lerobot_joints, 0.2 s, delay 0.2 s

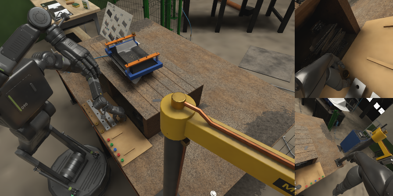R joints 130 2 -80 71 -90 101 -111, 431 71 639, 0 0 -100, 100 0 0, 96, tips 15 -12 123, 21 106 124, 4 106 125, -13 107 122, -28 104 102. L joints 14 48 -53 109 2 -73 86, 381 279 13, 0 0 -100, -89 -46 0, 23, tips 15 -20 125, 15 -73 126, 6 -44 74, -10 -40 66, -21 -39 60. Torso joints 378. Base. Camera 885 -399 1090, -27 63 -73, 94 33 -5
{"right_j1.pos": 130.1, "right_j2.pos": 2.3, "right_j3.pos": -80.0, "right_j4.pos": 71.1, "right_j5.pos": -90.3, "right_j6.pos": 100.7, "right_j7.pos": -111.0, "right_grip.pos": 100, "right_thumb_x.pos": 14.9, "right_thumb_y.pos": -12.0, "right_thumb_z.pos": 123.1, "right_index_x.pos": 21.1, "right_index_y.pos": 105.6, "right_index_z.pos": 124.2, "right_middle_x.pos": 3.9, "right_middle_y.pos": 106.3, "right_middle_z.pos": 125.3, "right_ring_x.pos": -12.6, "right_ring_y.pos": 106.7, "right_ring_z.pos": 121.6, "right_little_x.pos": -28.2, "right_little_y.pos": 104.3, "right_little_z.pos": 102.2, "left_j1.pos": 14.3, "left_j2.pos": 48.2, "left_j3.pos": -52.6, "left_j4.pos": 109.0, "left_j5.pos": 2.5, "left_j6.pos": -73.3, "left_j7.pos": 85.8, "left_grip.pos": 24, "left_thumb_x.pos": 14.9, "left_thumb_y.pos": -20.0, "left_thumb_z.pos": 124.5, "left_index_x.pos": 15.3, "left_index_y.pos": -72.9, "left_index_z.pos": 125.7, "left_middle_x.pos": 6.5, "left_middle_y.pos": -43.9, "left_middle_z.pos": 74.4, "left_ring_x.pos": -9.8, "left_ring_y.pos": -39.9, "left_ring_z.pos": 66.1, "left_little_x.pos": -21.0, "left_little_y.pos": -39.0, "left_little_z.pos": 60.0, "t1.pos": 377.6, "forward.pos": 0.0, "left.pos": 0.0, "turn_left.pos": 0.0}

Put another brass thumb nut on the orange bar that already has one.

{"right_j1.pos": 130.1, "right_j2.pos": 2.3, "right_j3.pos": -79.9, "right_j4.pos": 71.2, "right_j5.pos": -90.3, "right_j6.pos": 100.7, "right_j7.pos": -111.0, "right_grip.pos": 100, "right_thumb_x.pos": 14.9, "right_thumb_y.pos": -12.0, "right_thumb_z.pos": 123.1, "right_index_x.pos": 21.1, "right_index_y.pos": 105.6, "right_index_z.pos": 124.3, "right_middle_x.pos": 3.9, "right_middle_y.pos": 106.3, "right_middle_z.pos": 125.3, "right_ring_x.pos": -12.6, "right_ring_y.pos": 106.7, "right_ring_z.pos": 121.6, "right_little_x.pos": -28.2, "right_little_y.pos": 104.3, "right_little_z.pos": 102.2, "left_j1.pos": 14.4, "left_j2.pos": 48.3, "left_j3.pos": -52.5, "left_j4.pos": 109.5, "left_j5.pos": 2.7, "left_j6.pos": -73.7, "left_j7.pos": 85.8, "left_grip.pos": 24, "left_thumb_x.pos": 15.0, "left_thumb_y.pos": -19.7, "left_thumb_z.pos": 124.6, "left_index_x.pos": 15.2, "left_index_y.pos": -73.9, "left_index_z.pos": 124.8, "left_middle_x.pos": 6.4, "left_middle_y.pos": -43.9, "left_middle_z.pos": 74.4, "left_ring_x.pos": -9.9, "left_ring_y.pos": -39.8, "left_ring_z.pos": 66.0, "left_little_x.pos": -20.7, "left_little_y.pos": -38.9, "left_little_z.pos": 60.1, "t1.pos": 377.6, "forward.pos": 0.0, "left.pos": -0.2, "turn_left.pos": 0.0}
